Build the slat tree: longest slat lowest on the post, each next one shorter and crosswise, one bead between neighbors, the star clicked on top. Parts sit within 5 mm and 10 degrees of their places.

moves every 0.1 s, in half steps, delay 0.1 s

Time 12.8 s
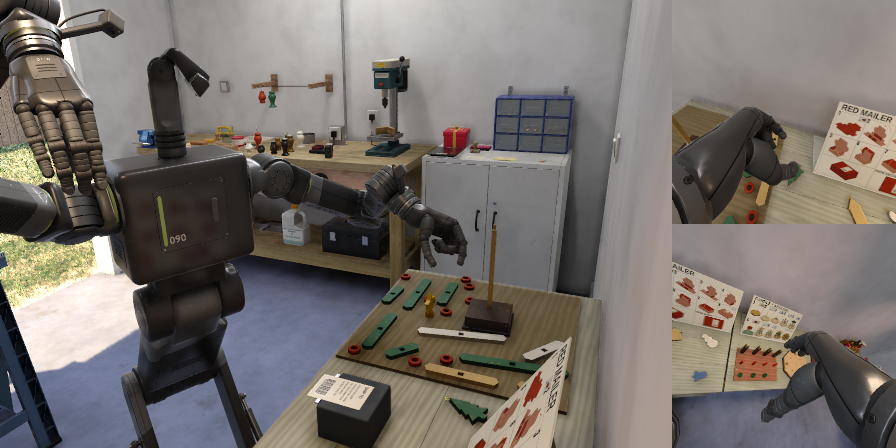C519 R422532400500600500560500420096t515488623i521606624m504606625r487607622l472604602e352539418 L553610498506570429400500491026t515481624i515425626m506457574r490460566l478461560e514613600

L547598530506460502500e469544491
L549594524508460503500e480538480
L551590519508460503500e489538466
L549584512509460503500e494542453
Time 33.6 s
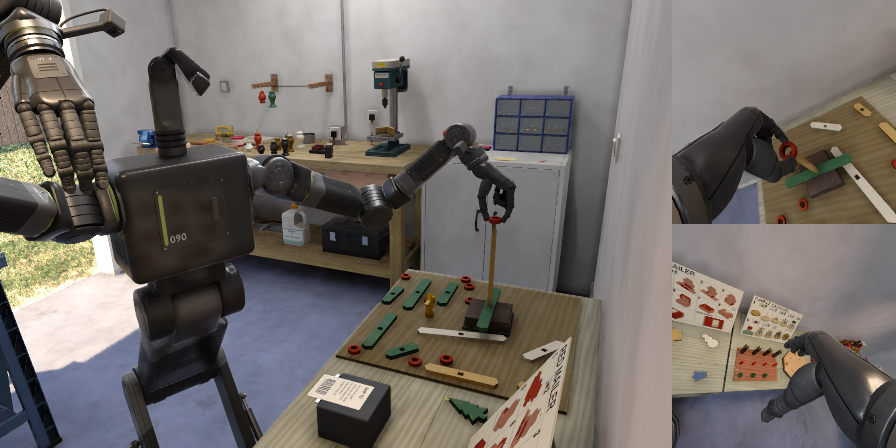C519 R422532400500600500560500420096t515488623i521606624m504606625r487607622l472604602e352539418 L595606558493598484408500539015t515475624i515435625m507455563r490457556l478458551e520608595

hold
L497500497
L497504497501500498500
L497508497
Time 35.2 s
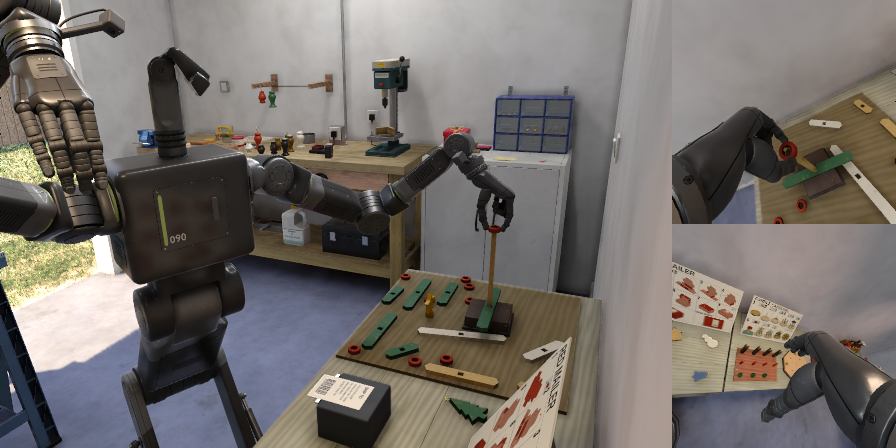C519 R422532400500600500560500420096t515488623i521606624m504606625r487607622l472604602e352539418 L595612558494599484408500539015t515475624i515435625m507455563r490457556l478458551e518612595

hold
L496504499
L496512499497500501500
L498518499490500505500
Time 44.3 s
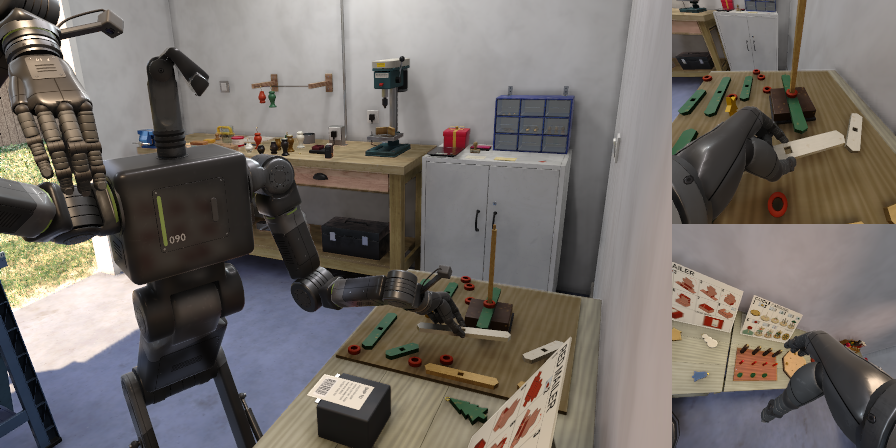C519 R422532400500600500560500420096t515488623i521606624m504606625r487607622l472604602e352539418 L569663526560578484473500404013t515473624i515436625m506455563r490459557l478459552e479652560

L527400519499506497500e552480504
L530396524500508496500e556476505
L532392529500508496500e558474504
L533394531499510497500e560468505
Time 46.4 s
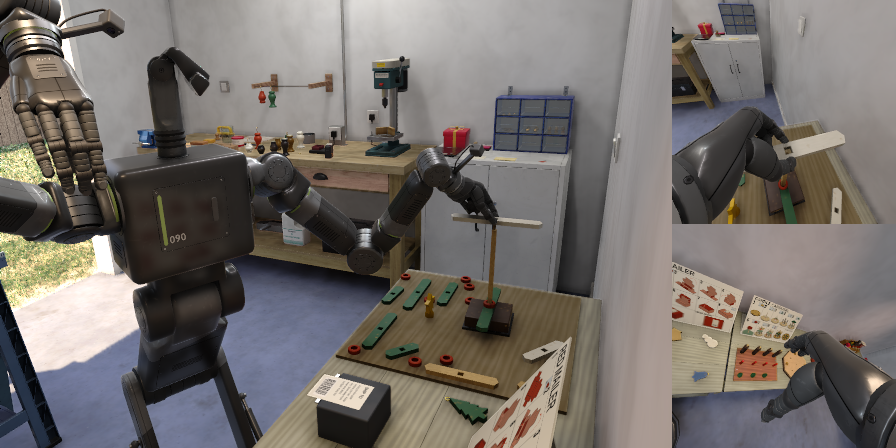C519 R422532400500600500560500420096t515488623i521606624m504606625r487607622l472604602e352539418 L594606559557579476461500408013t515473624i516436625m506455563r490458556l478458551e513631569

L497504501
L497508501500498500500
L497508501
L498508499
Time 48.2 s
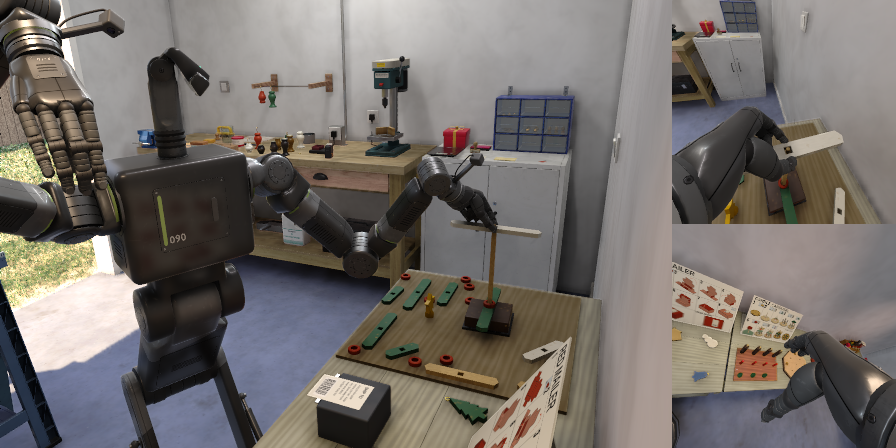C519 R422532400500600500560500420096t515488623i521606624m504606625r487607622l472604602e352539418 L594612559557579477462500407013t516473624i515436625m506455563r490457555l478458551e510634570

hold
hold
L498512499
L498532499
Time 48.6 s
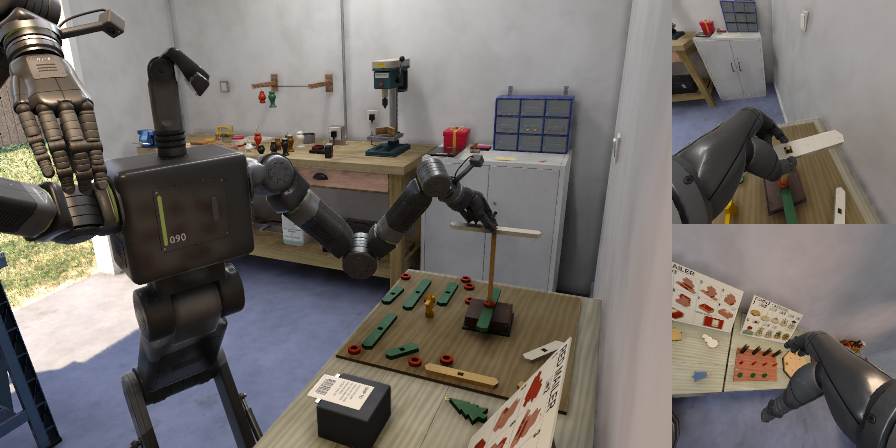C519 R422532400500600500560500420096t515488623i521606624m504606625r487607622l472604602e352539418 L594612559557579477462500407013t516473624i515436625m506455563r490457555l478458551e510634570

L498554499
L498568499
L498584499e450534509
L498594499e447534510
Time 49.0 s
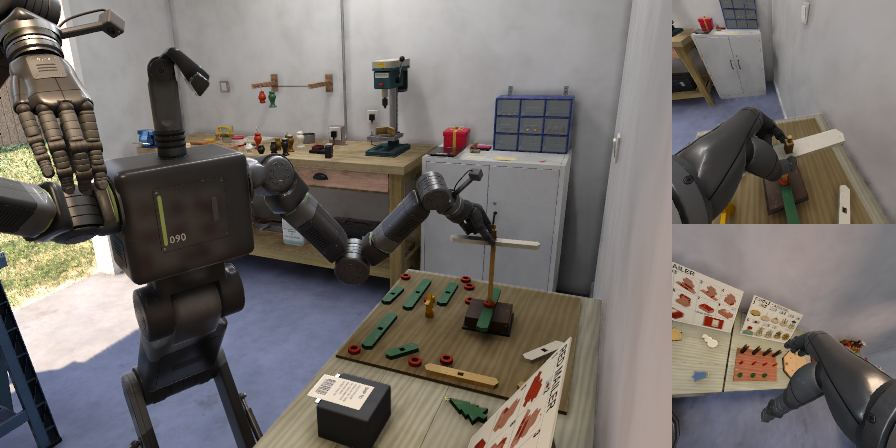C519 R422532400500600500560500420096t515488623i521606624m504606625r487607622l472604602e352539418 L594622559557579477462500407013t516473624i515436625m506455563r490457555l478458551e504639570

L498596499e448530509
L498596499t501483495e451528505
L498592499e456522503
L498590499e461518501
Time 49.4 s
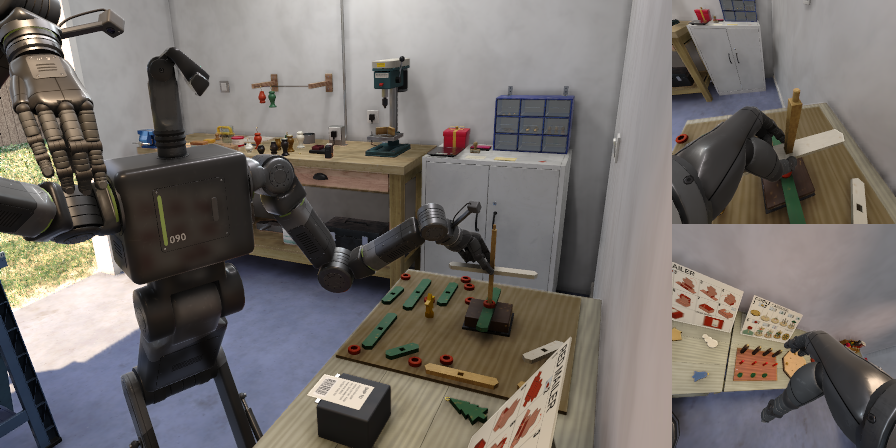C519 R422532400500600500560500420096t515488623i521606624m504606625r487607622l472604602e352539418 L593643559557579477462500407013t516473624i515436625m506455563r490457555l478458551e493645572

L498574499e470514500
L498558499e478510501
L498536499
L500520500
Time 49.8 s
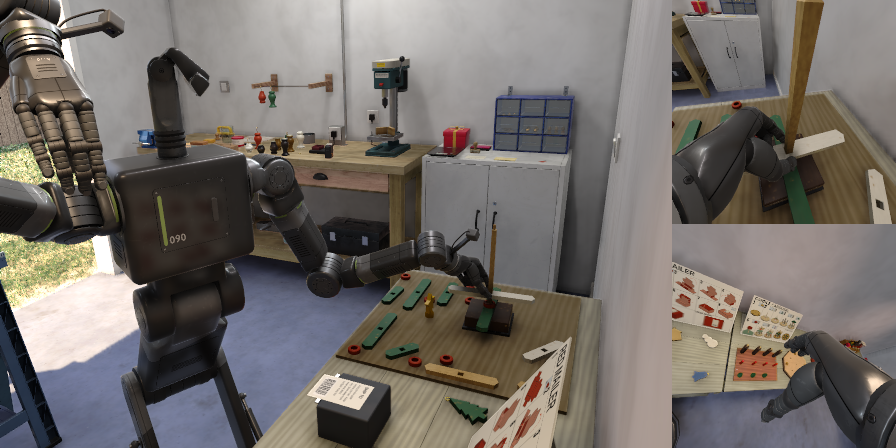C519 R422532400500600500560500420096t515488623i521606624m504606625r487607622l472604602e352539418 L593660559557579477462500407013t515473624i515436625m506455563r490457555l478458551e486649572

hold
L498500499
hold
hold
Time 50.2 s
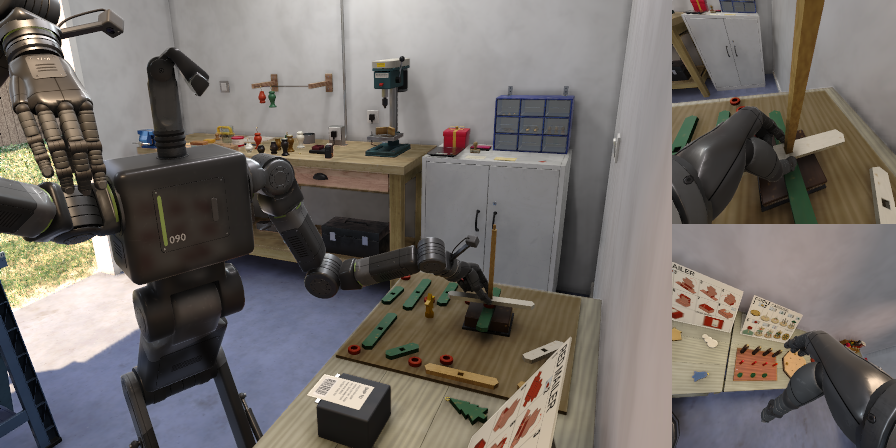C519 R422532400500600500560500420096t515488623i521606624m504606625r487607622l472604602e352539418 L593662559557579477462500407013t515473624i515436625m506455563r490457555l478458551e485649572

hold
hold
L500498500
hold
L500500500
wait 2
L500498500t500491498i501509498
Lt499500500i500501500
L500496500t500501500i500499500
Lt500502500i500499500
L498494499t500502500i500498500
L496490500t500502500i500497500
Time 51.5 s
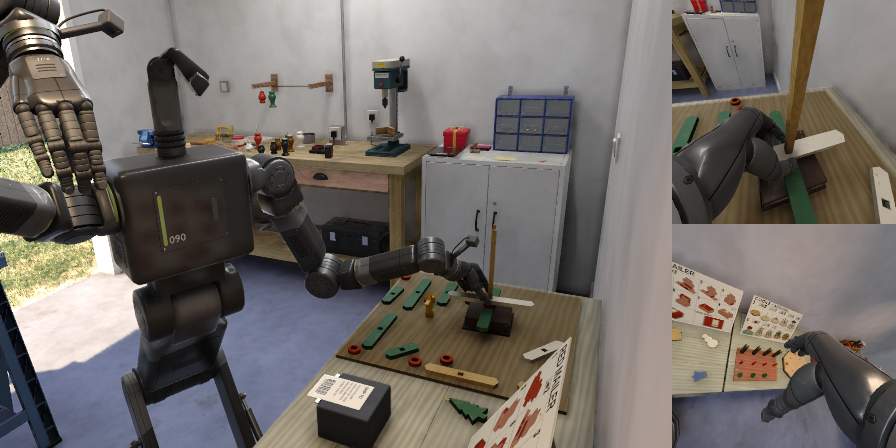C519 R422532400500600500560500420096t515488623i521606624m504606625r487607622l472604602e352539418 L593662559557579477462500407016t515476624i515434626m506455563r490457555l478458551e485649572

L490482505t500507500i500491500m500501504r500501504l501502502
L482476508t500508500i500490500m500500506l500501502
L472470513500504504500m500500506r500502507l500501504
L463470520504508508500m500500506r500501504l500501503
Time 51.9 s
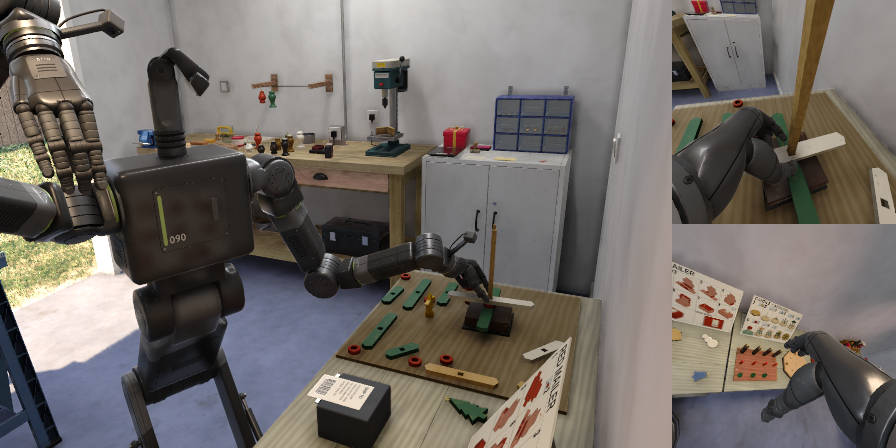C519 R422532400500600500560500420096t515488623i521606624m504606625r487607622l472604602e352539418 L592659560557579477462500407025t515481624i515426626m506456566r490458558l478459552e485649573

L459470536505514510500m500501505r500500502l501503504
L457478548504518512500m500501504r500500502l501502503e476492559
L456486561505522510500m500500503l501501503e466488570
L454496568507524509500r500500502e454486573
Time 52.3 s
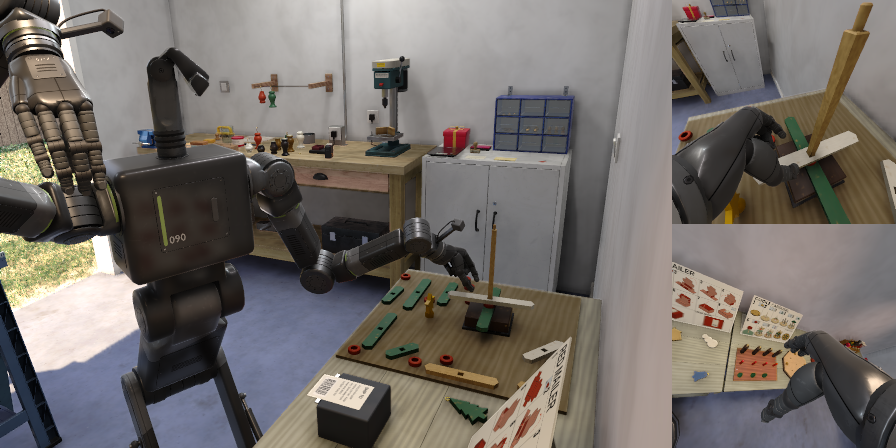C519 R422532400500600500560500420096t515488623i521606624m504606625r487607622l472604602e352539418 L583653566549583474454500411029t515484624i515423626m506457573r490459562l479461557e481648581

L453508570505524508500r500500502e441486568
L450520567504522506500l500500501e430486562
L450532560501516503500e423488548
L450542554502512501500r500501501
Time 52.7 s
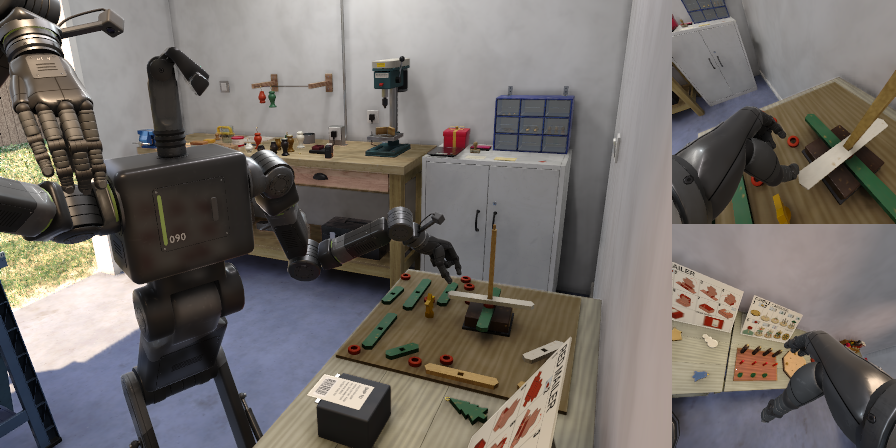C519 R422532401500600500560500420096t515488623i521606624m504606625r487607622l472604602e352539418 L573655580540587470440500420030t515484624i515423626m506456574r490459565l479461559e469646595

L453550540
L456554527500500500500
L464550512498494499500
L471544504500492500500
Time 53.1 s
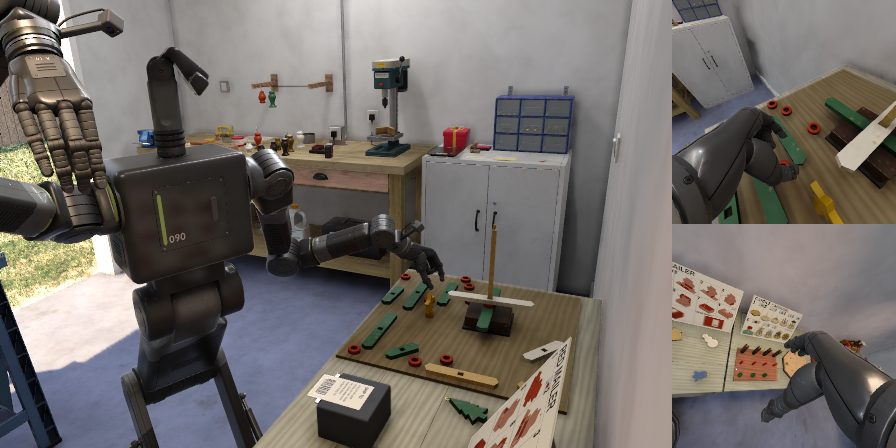C519 R421532401500600500560500420096t515488623i521606624m504606625r487607622l472604602e352539418 L563665590538587468436500423030t515484624i515423626m506456574r490460566l479461559e454645599

L484526496
hold
L501500498
hold
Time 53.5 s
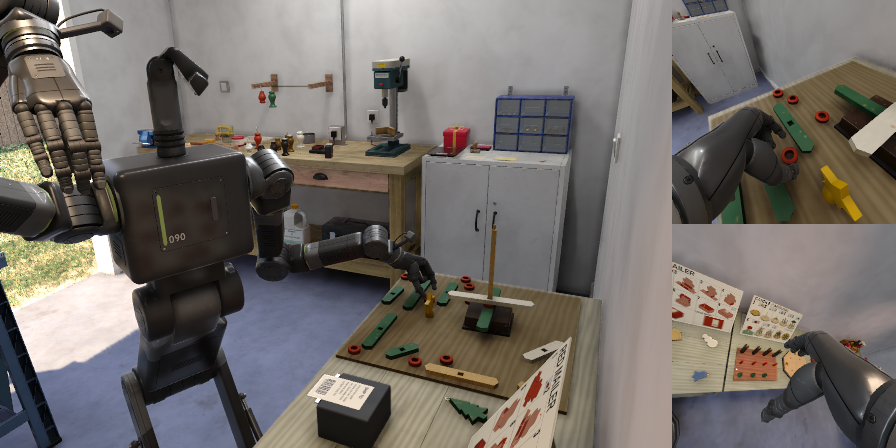C519 R421532400500600500560500420096t515488623i521606624m504606625r487607622l472604602e352539418 L559671590539587469439500421030t515484624i515423626m506456574r490460566l479461559e448646596

hold
hold
L503500499
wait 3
L501510498t500495500i500507500
L501522496
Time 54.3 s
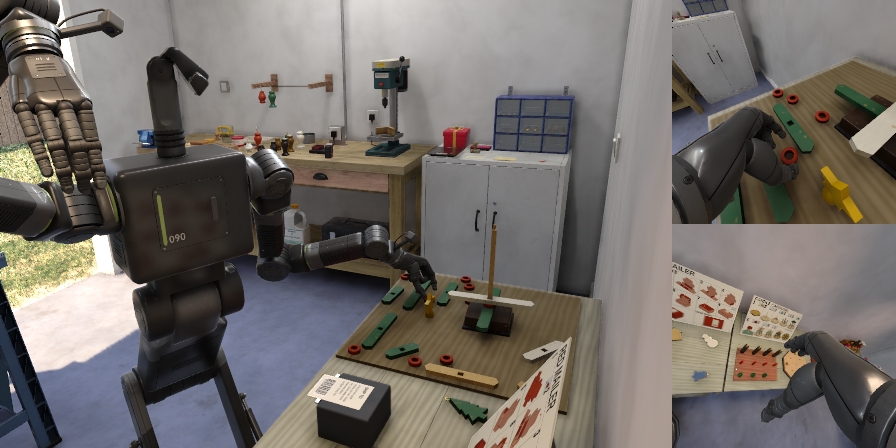C519 R421532400500600500560500420096t515488623i521606624m504606625r487607622l472604602e352539418 L559671590539587469439500421030t515484624i515423626m506456574r490460566l479461559e448646596

L501526496t500495500
L501520496t500496500i500507500
L501514498t500496500i500507500
L500508500t500496500i500507500
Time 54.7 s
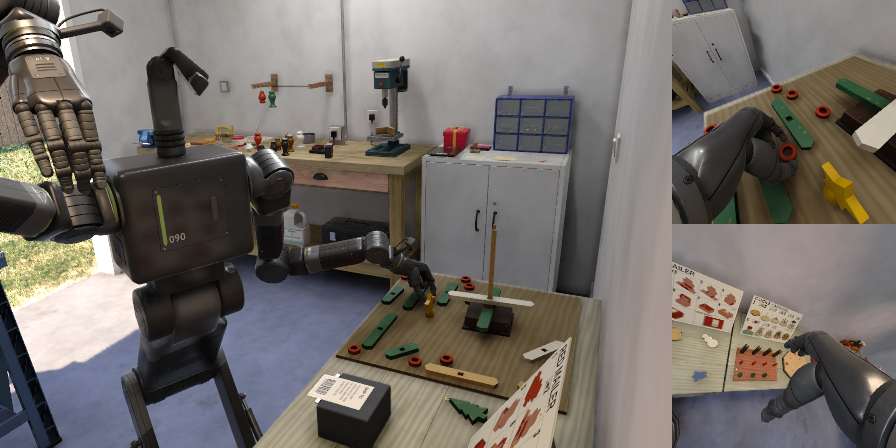C519 R421532400500600500560500420096t515488623i521606624m504606625r487607622l472604602e352539418 L560676590539587469439500421021t515479624i515430626m506456574r490460566l479461559e448647594

Lt500495500i500507500
Lt500497500i500505499
Lt500492498i501509497m500500498r500500498l500499499
L501500498t501487497i502513495m500500497r500500497l501500497
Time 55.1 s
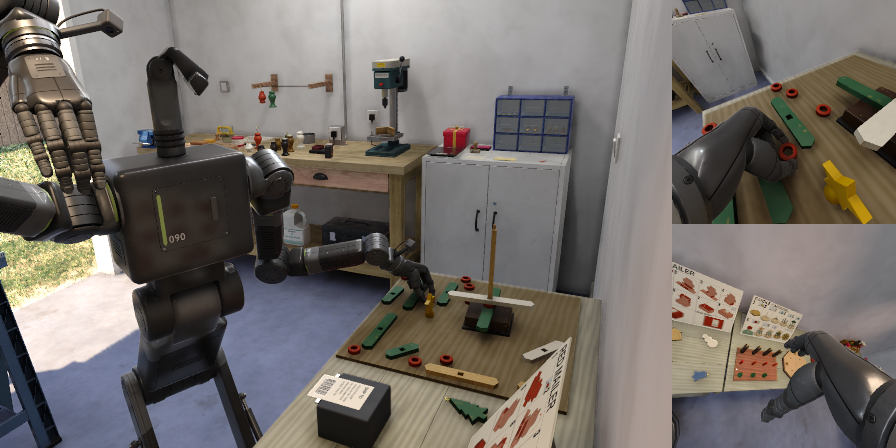C519 R421532400500600500560500420096t515488623i521606624m504606625r487607622l472604602e352539418 L559677590539587469439500421016t515477625i515435627m506456574r490460566l479461559e447647594

L501496498t501486496i502513495
L501490498t501485497i502514496m500500497r500500497l501499497
L501478498m500500497r500500497l501500497
L503466497t501486497m500500497e508496514
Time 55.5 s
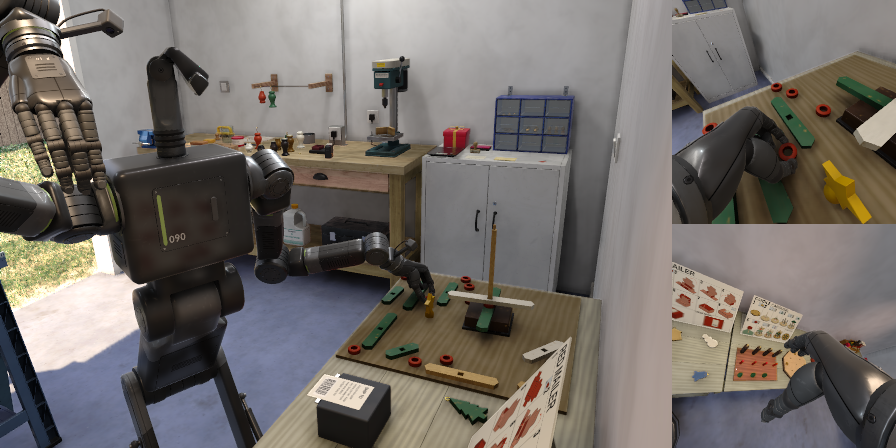C519 R421532400500600500560500420096t515488623i521606624m504606625r487607622l472604602e352539418 L559676590539587469439500421015t515476624i515436625m506456571r490460563l479461556e447647594

L508452490500496500500m500500497r500500497l500500498e520498509
L513440481500494500500
L520428473500494500500m500500497r500499497l500499498
L527418467501494503500
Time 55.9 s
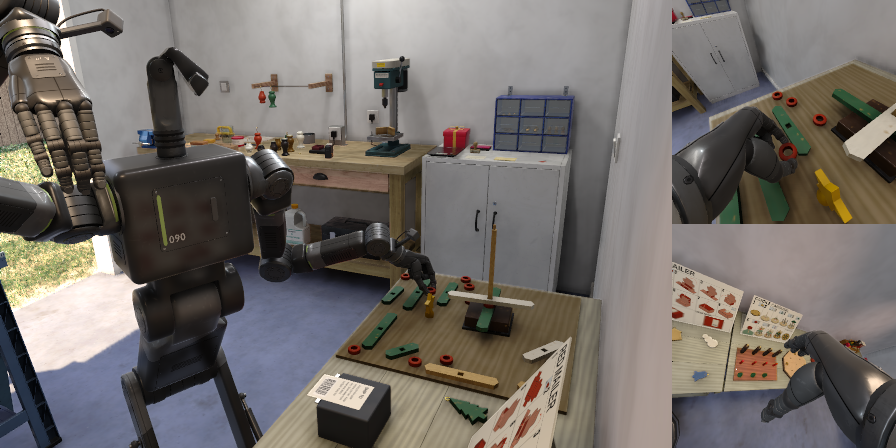C519 R421532401500600500560500420096t515488623i521606624m504606625r487607622l472604602e352539418 L561665588540587470441500419015t515476624i515436626m507456568r491460559l479461553e454647595

L533408463m500500497l500499499
L535404462m500500497r499499499l500499499e593488502
L537400463502504501500e599478509
L539398463502508501500e604470506
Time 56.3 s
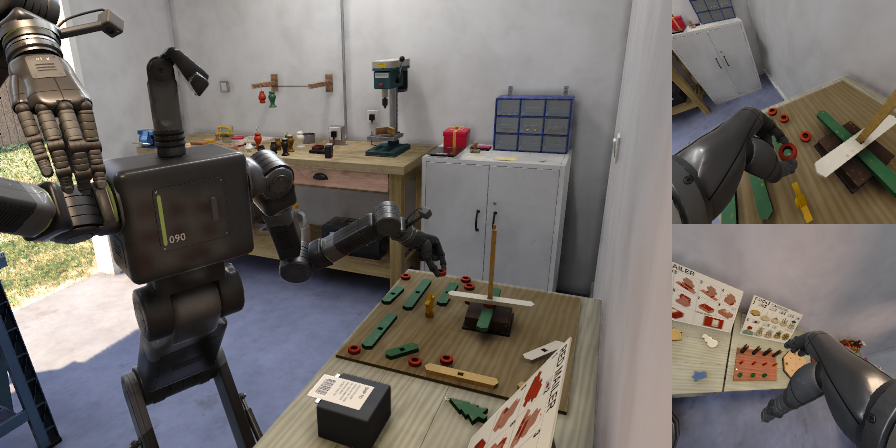C519 R422532400500600500560500420096t515488623i521606624m504606625r487607622l472604602e352539418 L567649582540587472443500418015t515476624i515436626m507456565r491459557l479460552e467646594

L541396464501512503500m500499499r500499499l500499499e606462503
L543398465499516502500e601454503
L544402467500522500500
L543408469500526500500
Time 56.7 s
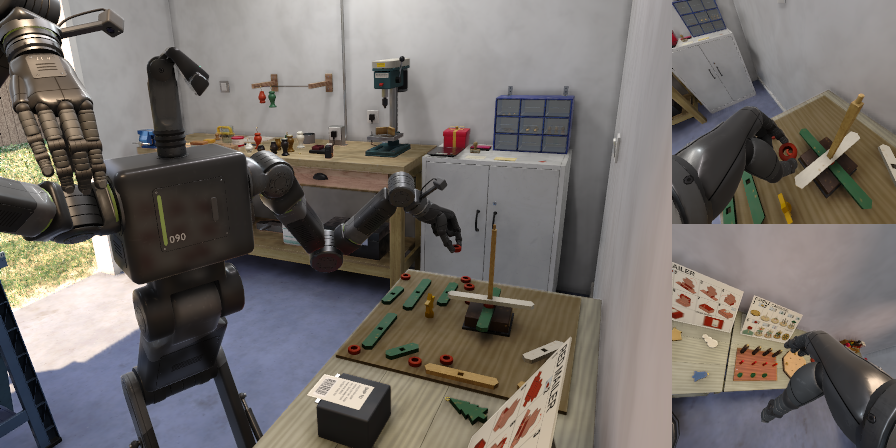C519 R422532400500600500560500420096t515488623i521606624m504606625r487607622l472604602e352539418 L575628574537588469437500423016t515476624i515436626m507455563r490458556l478458551e489639595

L543414469499528497500
L543424471499530497500
L543440471498532499500
L540454472498532499500
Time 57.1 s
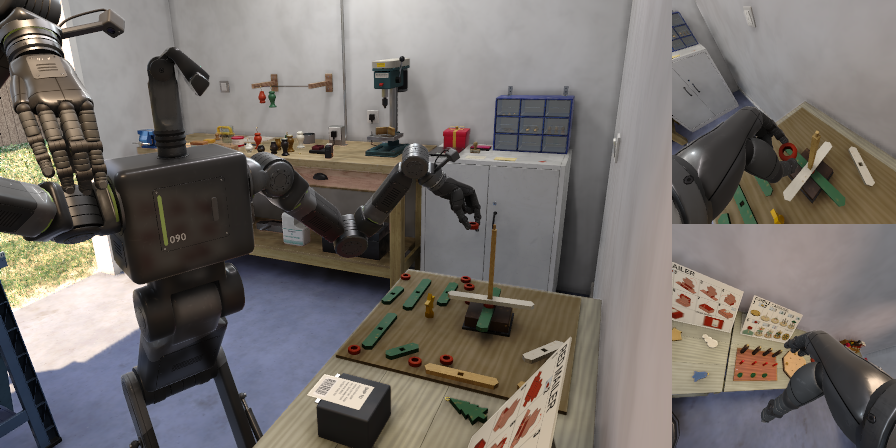C519 R422532400500600500560500420096t515488623i521606624m504606625r487607622l472604602e352539418 L584611568530588463422500437016t515476624i515436626m507455563r490458556l478458551e504628595

L536472473499530497500
L534486472499526497500e518478502
L527502474498522499500e511488500
L518508479498518499500e503498499
